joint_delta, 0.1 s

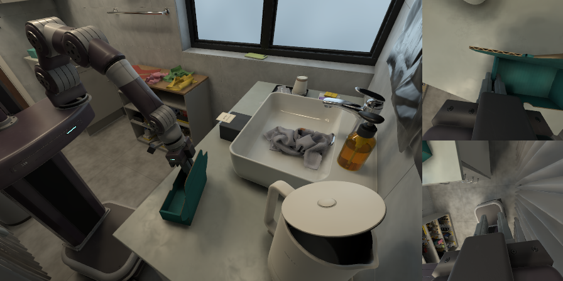R joints 34 8 8 148 50 18 -74, 279 -272 157, 20 15 -97, -11 -98 -18, 24. L joints -10 36 48 56 -8 26 20, 571 108 35, 26 1 -96, 5 -100 0, 9. Torso joints 699. Base. Camera 816 -295 559, -28 71 -64, 95 31 -7

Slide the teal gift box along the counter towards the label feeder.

R500500499500498500502500 L553507489504558495353497 B500500500
